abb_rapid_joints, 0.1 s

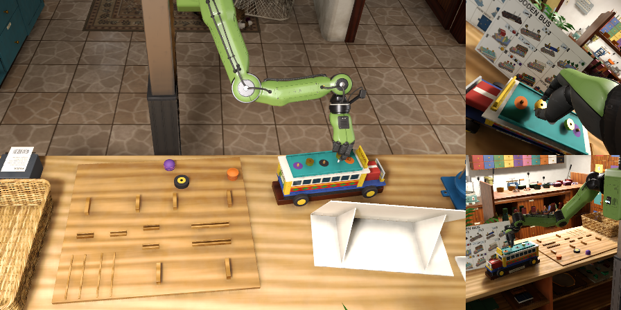R joints 17 39 84 -96 79, 472 -525 182, 0 -1 -100, 2 -100 1, 9, tips 16 31 125, 15 65 125, 6 45 62, -10 43 56. Torso joints 893. Base. Camera 1 -1477 1172, 9 69 -72, 100 -8 4
MoveAbsJ [16.6,38.7,84.0,-96.4,78.7], vmax, fine, tool0;
g_MoveTo 8.7;
Set_thumb [16.0,31.2,124.6];
Set_index [15.0,65.1,125.1];
Set_middle [6.3,44.7,62.3];
Set_ring [-9.9,43.2,55.6];
Set_torso [893.2];
Set_base [0.0,0.0,0.0];

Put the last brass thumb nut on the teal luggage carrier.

MoveAbsJ [16.7,38.7,83.8,-96.2,78.7], vmax, fine, tool0;
g_MoveTo 0.0;
Set_thumb [16.3,42.5,121.3];
Set_index [16.9,53.6,122.0];
Set_middle [6.3,44.8,62.3];
Set_ring [-9.9,43.3,55.6];
Set_base [0.1,0.0,0.0];
